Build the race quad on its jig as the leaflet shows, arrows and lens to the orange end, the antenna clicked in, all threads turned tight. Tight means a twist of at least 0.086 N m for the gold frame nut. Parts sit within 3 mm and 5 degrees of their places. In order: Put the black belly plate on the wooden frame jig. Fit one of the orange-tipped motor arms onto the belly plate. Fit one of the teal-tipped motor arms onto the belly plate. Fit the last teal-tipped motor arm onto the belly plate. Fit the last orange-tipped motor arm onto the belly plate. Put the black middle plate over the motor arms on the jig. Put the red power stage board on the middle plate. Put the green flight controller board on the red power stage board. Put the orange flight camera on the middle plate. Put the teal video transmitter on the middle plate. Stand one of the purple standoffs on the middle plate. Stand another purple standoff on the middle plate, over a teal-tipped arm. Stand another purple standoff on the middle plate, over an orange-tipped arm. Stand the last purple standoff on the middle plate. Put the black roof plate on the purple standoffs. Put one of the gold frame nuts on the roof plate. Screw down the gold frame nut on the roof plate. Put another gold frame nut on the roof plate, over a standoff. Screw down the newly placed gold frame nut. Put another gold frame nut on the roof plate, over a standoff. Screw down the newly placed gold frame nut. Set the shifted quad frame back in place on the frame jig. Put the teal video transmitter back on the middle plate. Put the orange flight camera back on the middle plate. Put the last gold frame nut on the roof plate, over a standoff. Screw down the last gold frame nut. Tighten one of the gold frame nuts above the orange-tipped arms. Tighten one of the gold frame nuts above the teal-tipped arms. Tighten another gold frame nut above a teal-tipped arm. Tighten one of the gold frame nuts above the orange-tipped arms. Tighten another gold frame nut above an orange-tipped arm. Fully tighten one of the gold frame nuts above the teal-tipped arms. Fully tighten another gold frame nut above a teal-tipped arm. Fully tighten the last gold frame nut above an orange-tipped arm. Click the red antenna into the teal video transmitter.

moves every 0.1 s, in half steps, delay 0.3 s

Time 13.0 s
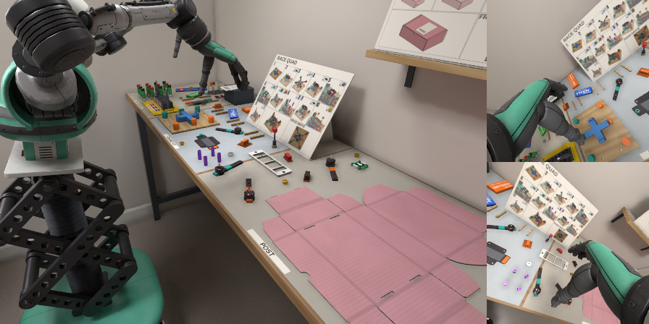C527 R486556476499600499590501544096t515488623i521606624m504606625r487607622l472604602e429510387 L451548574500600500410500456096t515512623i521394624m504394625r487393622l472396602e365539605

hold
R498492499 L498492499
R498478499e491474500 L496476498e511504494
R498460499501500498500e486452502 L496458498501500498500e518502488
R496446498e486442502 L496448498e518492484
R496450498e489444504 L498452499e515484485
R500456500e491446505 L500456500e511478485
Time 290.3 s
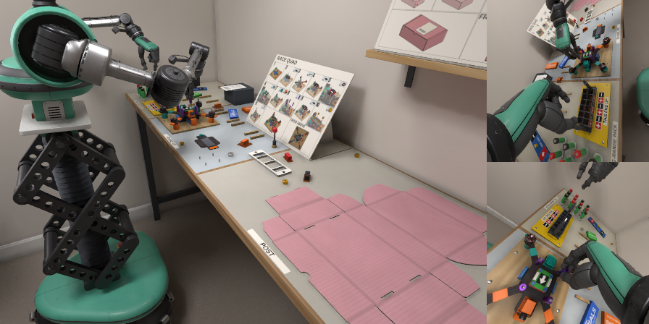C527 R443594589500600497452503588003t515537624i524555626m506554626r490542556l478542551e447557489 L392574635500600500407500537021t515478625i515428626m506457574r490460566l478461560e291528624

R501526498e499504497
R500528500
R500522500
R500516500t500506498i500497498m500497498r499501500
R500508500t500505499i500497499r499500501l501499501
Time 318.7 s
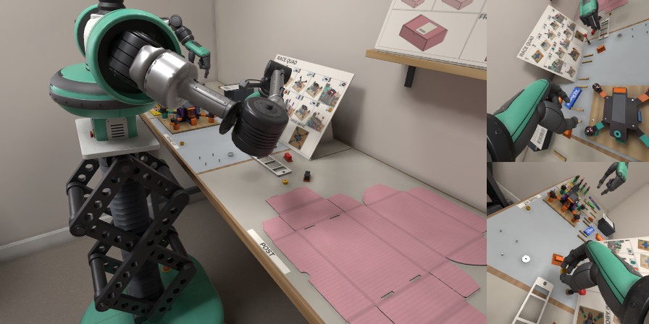C527 R507595508501600501444499583006t515534625i524557626m506553626r490542556l478542551e511556407 L455574597500600500407500537021t515478625i515428625m506457574r490460566l478461560e354528587

R429484551500444500500t499512496i499492497m500495497r499501500
R429484551503442499500
R431486547502446501500
R439486542500452500500e486484588
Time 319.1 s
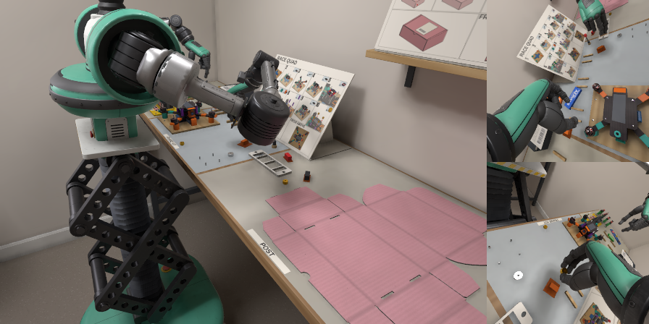C527 R492592519499600501415499552006t515534625i524557626m506553626r490542556l478542551e513558427 L455574597500600500407500537021t515478625i515428625m506457574r490460566l478461560e354528587

R453488532500462500500
R471492521500476500500
R484496512500488500500
R494498503
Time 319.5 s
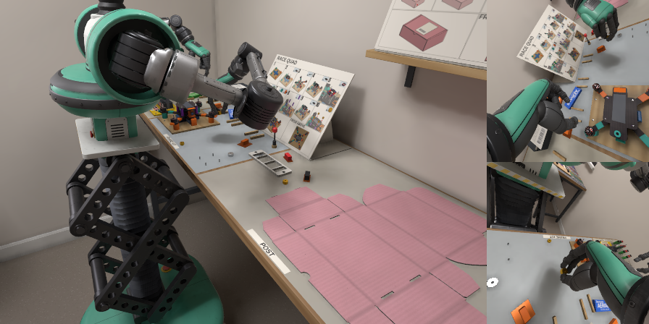C527 R478589529499600502401498515006t514534625i525556625m507553625r489543556l478542551e511557447 L455574597500600500407500537021t515478625i515428625m506457574r490460566l478461560e354528587

Rt501513497
R501500498500500500500
hold
B500503500
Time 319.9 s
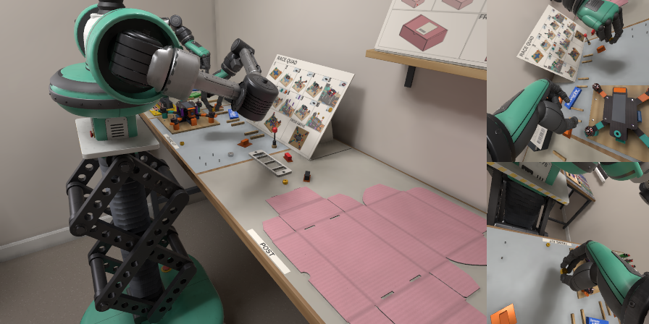C527 R473588532499600502400499502006t514534625i525556625m507553625r489543556l478542551e509555454 L455574597500600500407500537021t515478625i515428625m506457574r490460566l478461560e354528587

Rt502513496 B500510500
B500519500
B500529499
B500538499
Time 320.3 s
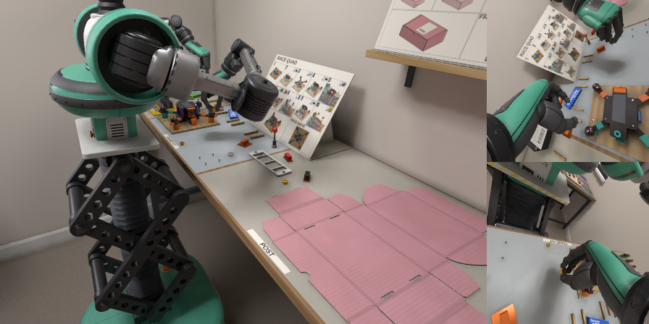C527 R473588532499600502400498502006t514534625i525556625m507553625r489543556l478542551e509555454 L455574597500600500407500537021t515478625i515428625m506457574r490460566l478461560e354528587

B501544499
B501548499
B501550499
B500550499
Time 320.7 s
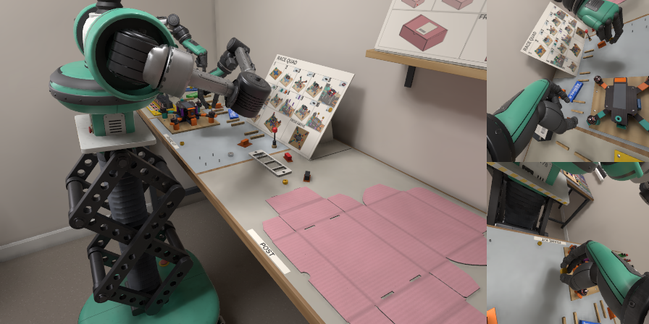C527 R468588541498600502400498503006t515534625i525556625m507553625r489543556l478542551e504555464 L450573607500600500407500537021t515478625i515428625m506457574r490460566l478461560e349528597

B500547499
B500542499
B501535499
B501527499
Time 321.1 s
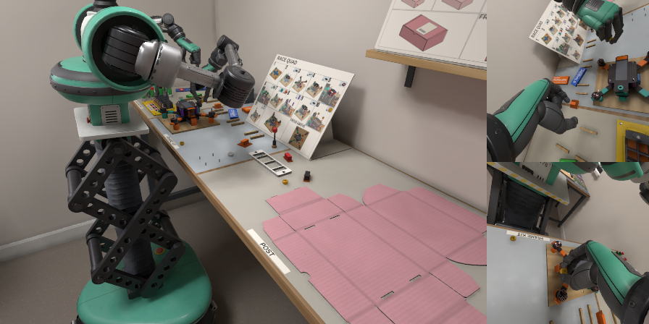C527 R458588561499600501400498503006t515534625i525556625m507553625r489543556l478542551e494555482 L441574626500600500407500538021t515478625i515428625m506457574r490460566l478461560e339528616

B500518499
B500508500
hold
hold
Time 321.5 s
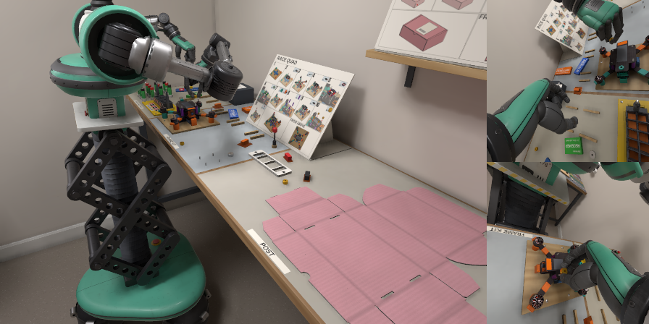C527 R451588575499600501400499503006t515534625i525556625m507553625r489543556l478542551e487555496 L433574641500600499407500538021t515478625i515428625m506457574r490460566l478461560e332528630

Rt503513496m499495498
R499500502
hold
hold
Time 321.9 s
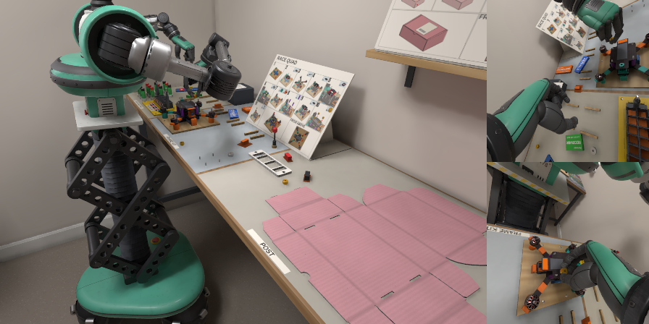C527 R450588576499600502400499503006t515534625i525556625m507553625r489543556l478542551e486555498 L433574642500600500407500538021t515478625i515428625m506457574r490460566l478461560e331528632

hold
hold
R500508500
R499514502
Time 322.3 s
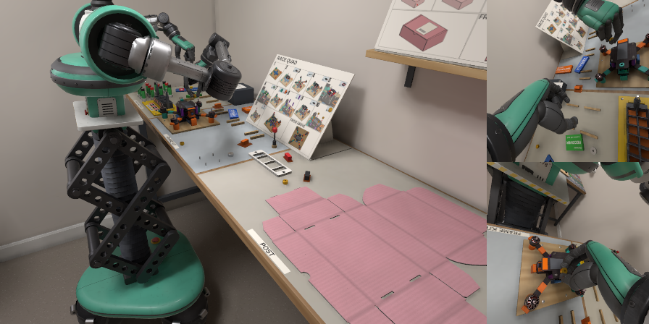C527 R450588576499600501400499503006t516534625i525557625m506553626r489543556l478542551e486555498 L433574642500600500407500538021t515478625i515428625m506457574r490460566l478461560e331528632

R499518502
R499518502500498500500
Rt501513496i497492497
hold
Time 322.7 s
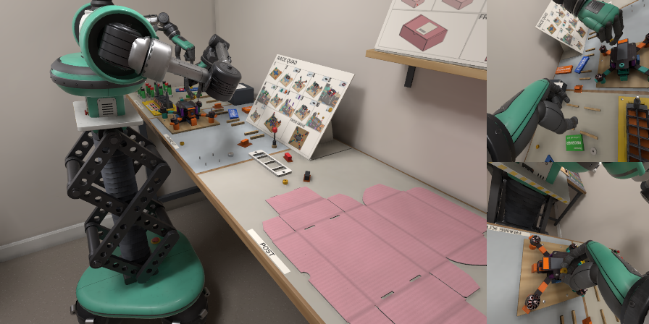C527 R450589576499600501400499503006t516534625i525557625m506553626r489543556l478542551e485556498 L433574642500600500407500538021t515478625i515428625m506457574r490460566l478461560e331528632

hold
hold
R503504499502500501500
R504510497504500502500
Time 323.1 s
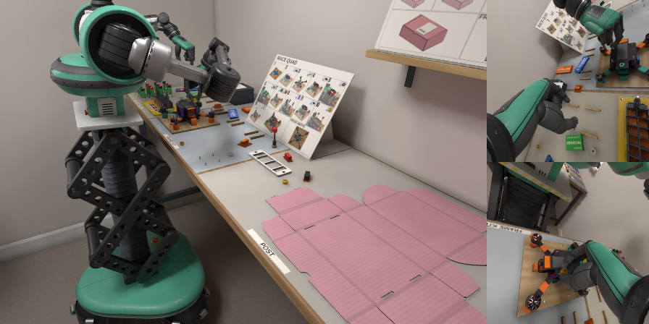C527 R450592576499600501400499502006t516534625i524557626m506553626r489543556l478542551e485557498 L433574642500600500407500538021t515478625i515428625m506457574r490460566l478461560e331528632

R504514497
R501514498t500513496m500496498
R501514498
R500512500
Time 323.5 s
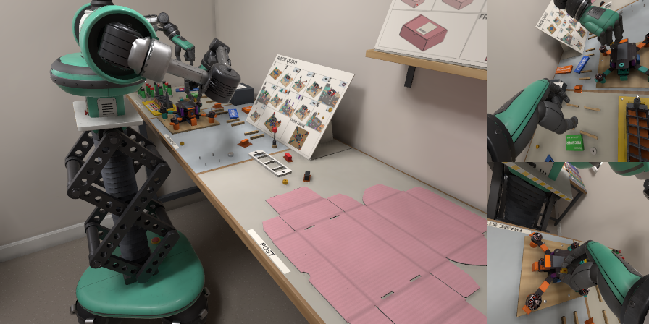C527 R451593576498600503400498502006t516534625i523557626m506553626r489543556l478542551e485558497 L433574642500600500407500538021t515478625i515428625m506457574r490460566l478461560e331528632

R500506500
hold
hold
R499500502496522498500
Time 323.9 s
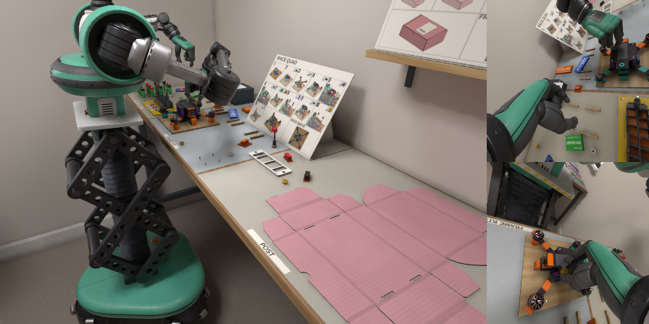C527 R451596576498600503400498502006t515534625i523557626m506553626r489543556l478542551e485559497 L433574642500600500407500538021t515478625i515428625m506457574r490460566l478461560e331528632

R500502504493548496500
R501502503495576497500
R504502500498596499500
R505502498501606498500
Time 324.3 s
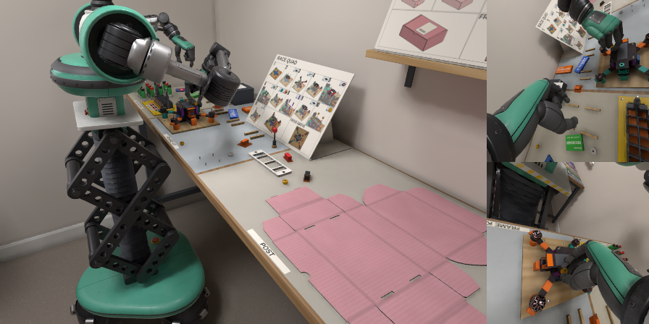C527 R451596576499600501401499513006t515534625i523557625m506553626r489543556l478542551e485559496 L433574642500600500407500538021t515478625i515428625m506457574r490460566l478461560e331528632

R504502497501610498500
R504504497500610500500
R504504497500608500500
R505504496501608498500
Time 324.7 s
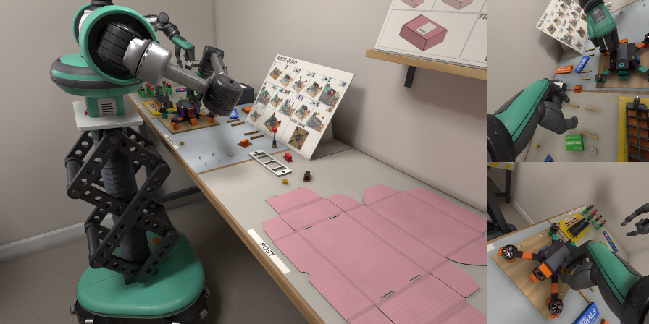C527 R451596577501600499433501574006t515535625i524558626m506554626r489543556l478542551e487562482 L433574642500600500407500538021t515478625i515428625m506457574r490460566l478461560e331528632

R503504495501608498500
R502504496501610498500
R502504496498610499500t500512496
R500504496498610499500
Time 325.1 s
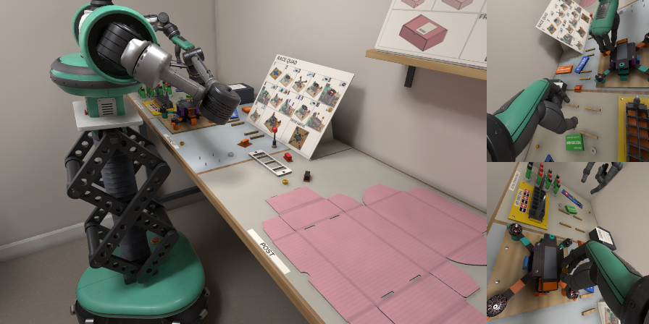C527 R451596576500600500506500600006t515535625i524558626m506554626r489543556l478542551e485566476 L433574642500600500407500538021t515478625i515428625m506457574r490460566l478461560e331528632

R500504496498606499500e455524585
R499502497496582498500e498470576
R499502497496554498500e548402568
R502502496497538496500e553388553
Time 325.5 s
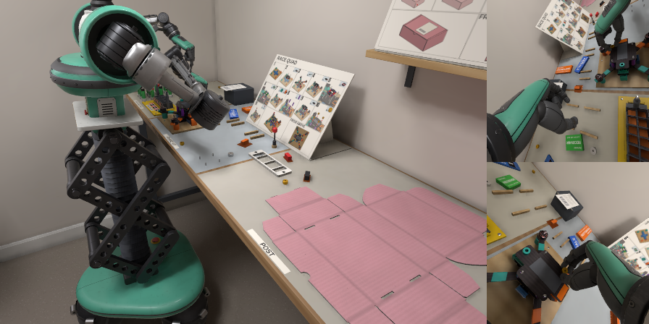C527 R451596576499600501576500565006t515534625i524557626m506553625r489543556l478542551e476575487 L433574642500600500407500538021t515478625i515428625m506457574r490460566l478461560e331528632

R505502496498522499500
Re507482508
hold
hold
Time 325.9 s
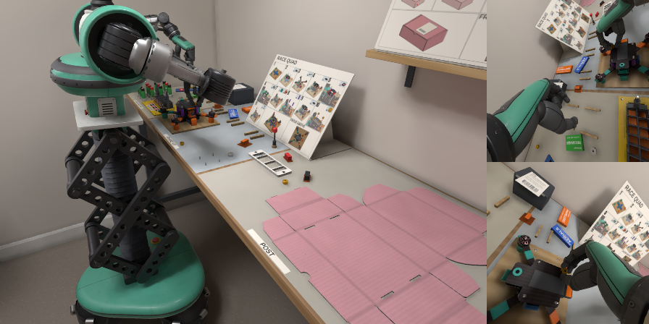C527 R451596576501600501595499532006t514534625i524557625m506553625r489543556l478542551e481561502 L433574642500600500407500538021t515478625i515428625m506457574r490460566l478461560e331528632

R502502496
R501500498t500508498i499495498m500498499
R499496502t500501500i500499500m500499500
R498494504500490500500t500499500i500501500m500501500e508484502
R498494504500470500500t500499500i500502500m500502500e524458488
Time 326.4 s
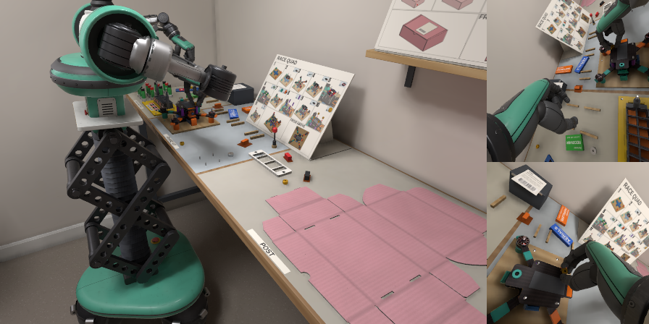C527 R451596576500600501595500530006t514534625i523557625m506553625r489543556l478542551e482558503 L433574642500600500407500538021t515478625i515428625m506457574r490460566l478461560e331528632

R502496501500446500500t500499500i500502500
R502496501500418500500t500498500i500503500m500503500e542456434
R501498498499400502500t500494499i500507500m500510500r500499502l500499502
R501498498499392502500t501495499r501497504l500499503
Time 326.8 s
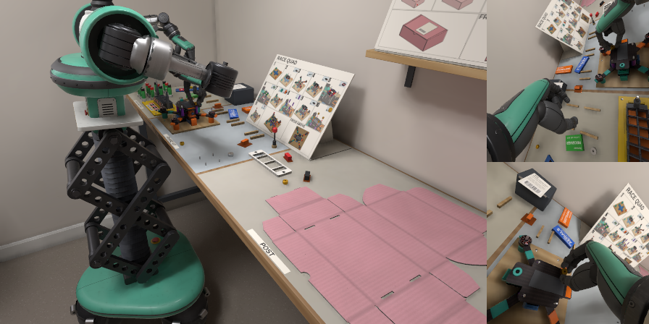C527 R451595576500600500592500539010t514531625i524558625m506555626r489543556l478542551e484554502 L433574642500600500407500538021t515478625i515428625m506457574r490460566l478461560e331528632

R500498500502392501500t501499500r500498506l501498505
R500498500502394501500t501501500i500501500r500500504l501499503
R500500500502396501500t500502500r500500503
R502498501502402501500r500500502l500500502
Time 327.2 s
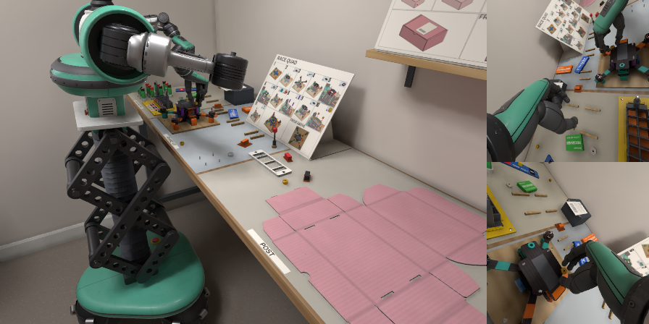C527 R451595576500600499547501588022t514527624i524564625m506563626r490541558l478541553e492546487 L433574642500600500407500538021t515478625i515428625m506457574r490460566l478461560e331528632

R503496504502408501500r500500502
R501498503501410503500r500500502
R499500502501408503500r500500502l500500501
R497500501501406503500
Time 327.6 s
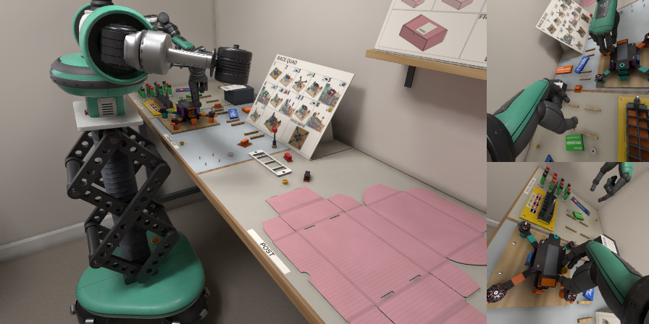C527 R451595576501600499474501596022t515528624i524565625m506565626r490540563l478540556e495540477 L433574642500600500407500538021t515478625i515428625m506457574r490460566l478461560e331528632

R497498501500400500500l501500501
R497500501500394500500
R497500501500390500500e471500593
R497500501500390500500l500499501
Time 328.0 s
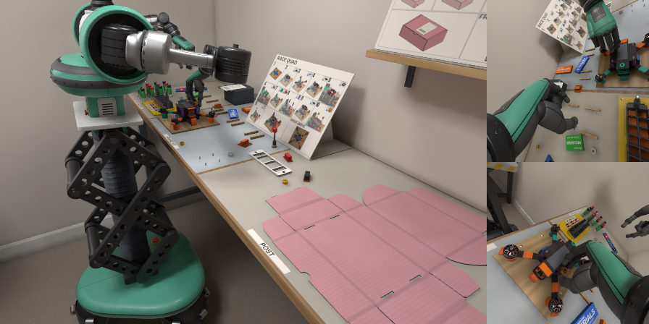C527 R451595576500600500419500559022t515528624i524565625m506565626r490541565l478540558e494541484 L433574642500600500407500538021t515478625i515428625m506457574r490460566l478461560e331528632

R497498501500392500500e461476595
R498500499498402499500
R500500500499422497500
R500502500499448497500e477488535
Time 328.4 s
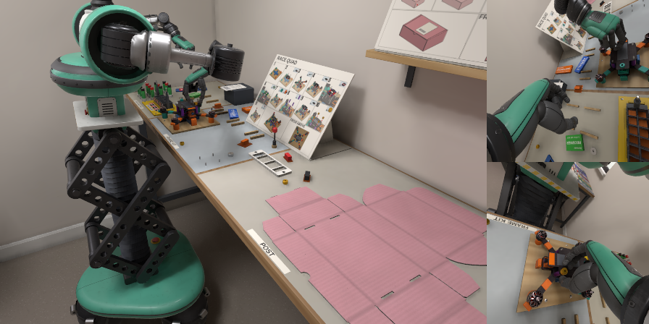C527 R451595576500600501401500484022t515528624i524565625m506565626r490541566l479540559e488543502 L433574642500600500407500538021t515478625i515428625m506457574r490460566l478461560e331528632

R501504498499476497500
R501504498
hold
R500502500
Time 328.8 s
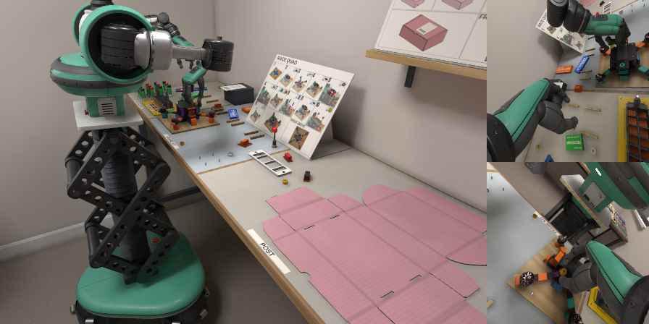C527 R451595576499600500426500432022t515528624i524565625m506565626r490541566l478539560e481539516 L433574642500600500407500538021t515478625i515428625m506457574r490460566l478461560e331528632

hold
hold
hold
R500500500
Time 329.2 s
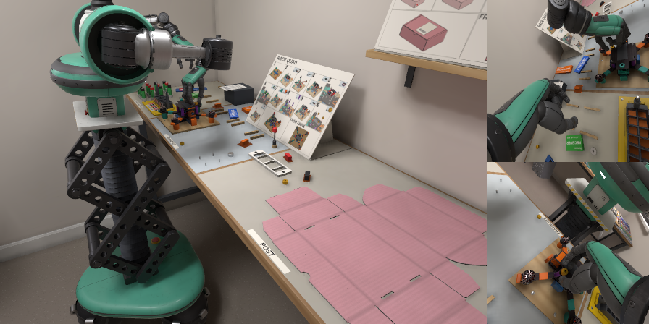C527 R451596576500600500428500430022t515528624i524565625m506565626r490541566l478539560e481539516 L433574642500600500407500538021t515478625i515428625m506457574r490460566l478461560e331528632

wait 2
R498500499t500505500i500495500m500494500
R498498499
R498498499t500505500i500495500m500494499
Rt500501500i500497500m500498499
Rt501505499i500498500m500498499l500500499
